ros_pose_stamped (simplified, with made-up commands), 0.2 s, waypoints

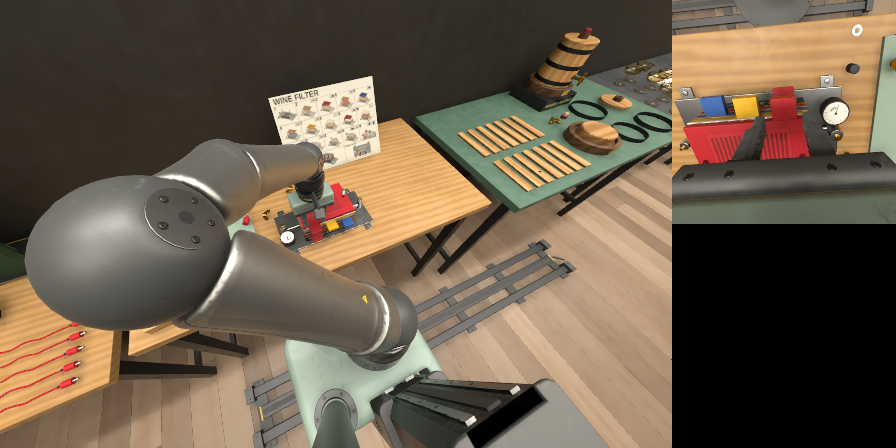R 368 24 132, 1 0 -100, 0 100 0, 42. Base. Camera -3 121 676, 51 -23 -83, -41 -91 0
pose: {position: {x: 0.3680, y: 0.0238, z: 0.1320}, orientation: {x: 0.001, y: 1.000, z: -0.002, w: 0.003}}
gripper: {position: 0.0424}
base: {forward: 0.0000, left: 0.0000, turn_left: 0.000}

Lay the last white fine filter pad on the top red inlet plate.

pose: {position: {x: 0.3681, y: 0.0240, z: 0.1322}, orientation: {x: 0.001, y: 1.000, z: -0.002, w: 0.003}}
base: {forward: 0.0000, left: 0.0084, turn_left: 0.000}
